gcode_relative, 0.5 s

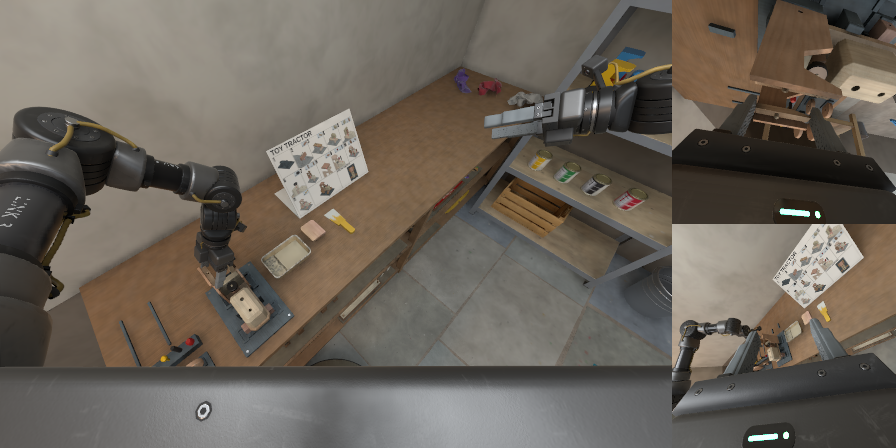R 558 -318 1333, 44 75 -50, 43 -66 -61, 70. L 408 351 970, -34 34 -88, -72 -70 0, 73. Base. Head 0 55. Camera 122 -1 1623, 57 0 -82, 0 -100 0

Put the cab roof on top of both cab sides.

T2 G91 G1 X0.3 Y0.2 Z9.3 A0.0 B0.0 C0.0 S84.8
